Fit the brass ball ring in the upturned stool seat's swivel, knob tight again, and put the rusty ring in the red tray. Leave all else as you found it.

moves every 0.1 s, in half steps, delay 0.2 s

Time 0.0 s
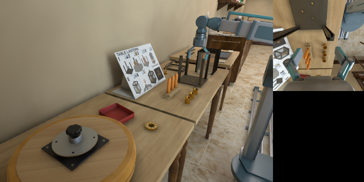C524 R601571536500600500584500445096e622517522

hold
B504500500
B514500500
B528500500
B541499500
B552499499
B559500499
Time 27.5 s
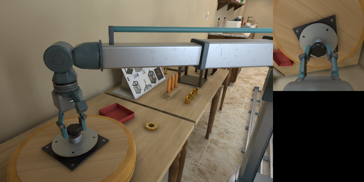C524 R453583363500600500434500425046e477527368

R500500500500354500500
R500500500500354500500
R500500500500354500500
R500500500500352500500
R500500500499352498500
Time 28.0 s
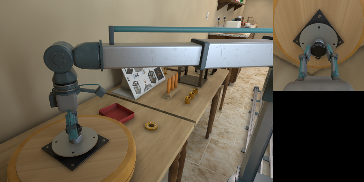C524 R453583363500600500536500407046e477527368

R500500500499352498500
R500500500500352500500
R500500500500352500500
R500500500500354500500
R500500500500354500500
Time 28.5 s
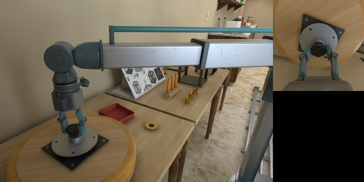C524 R453583363500600500599500489046e478527368

R500500500500354500500
R500500500500352500500
R500500500500352500500
R500500500500360500500
R500500500500402500500
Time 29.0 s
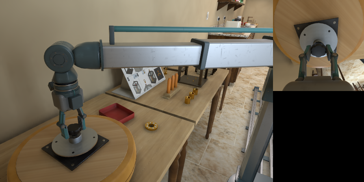C524 R453583363500600500555500583046e478527368

R500500500500448500500
hold
hold
hold
R500500500500504500510
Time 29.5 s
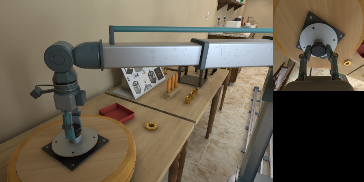C524 R453583363500600500504500600046e478527368

R500500500500508500509
R500500500500514500500
R500500500500526500500
R500500500500560500500
R500500500500598500500
R500500500500624500500
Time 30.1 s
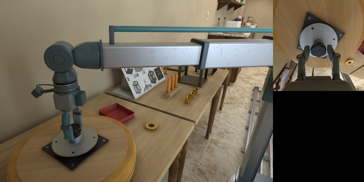C524 R453583363500600500512500599055e478527368

R500500500500636500500
R500500500500638500500
R500500500500640500500
R500500500499638498500
R500500500499638498500
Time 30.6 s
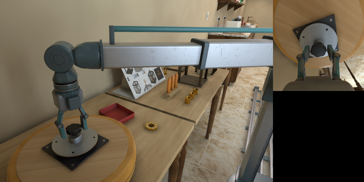C524 R453583363499600500582501557055e478527368

R500500500500638500500
R500500500502640499500
R500500500502640499500
R500500500500640500500
R500500500500638500500
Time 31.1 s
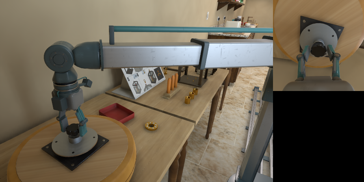C524 R453583363500600500591500458055e478527368

R500500500500638500500
R500500500500638500500
R500500500500640500500
R500500500500640500500
R500500500500640500500
